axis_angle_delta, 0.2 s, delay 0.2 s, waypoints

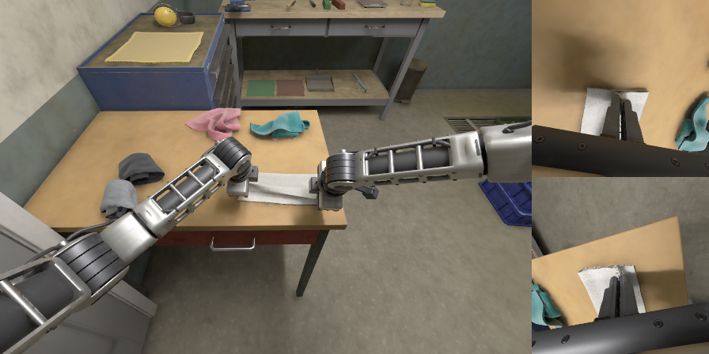R 507 -151 831, 42 -3 -91, -90 6 -42, 3. L 546 62 833, 42 -3 -91, 90 -6 42, 4. Base. Head 0 49. Camera 118 0 1348, 66 0 -75, 0 -100 0

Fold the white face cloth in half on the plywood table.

right position: 0.1 -0.1 0.1; rotation: -0.40 -0.74 -0.55 0.6; gripper: 2.1
left position: -0.1 0.0 0.1; rotation: 0.47 -0.88 0.03 0.8; gripper: 2.0
base: 0.0 0.0 0.0
head: -0.2 0.1
